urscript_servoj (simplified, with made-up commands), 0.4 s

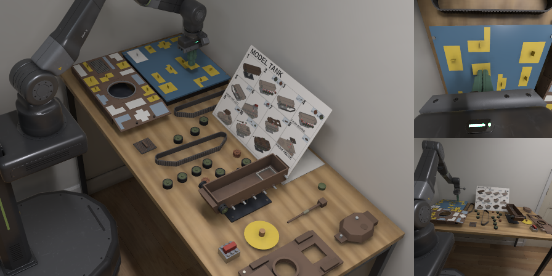R joints -7 55 62 0 63 94, 686 15 894, 0 0 -100, -100 -6 0, 1. Torso joints 462. Base. Camera -302 -1422 2102, 44 58 -68, 82 -56 5
servoj([-0.1292, 0.9642, 1.0857, -0.0029, 1.0927, 1.6373])
rq_move(253)
set_torso([0.462])
set_base([0.000, 0.000, 0.0000])

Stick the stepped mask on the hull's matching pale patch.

servoj([-0.2248, 0.8559, 1.2523, 0.0048, 1.0317, 1.0340])
rq_move(255)
set_base([0.000, 0.000, -0.0003])
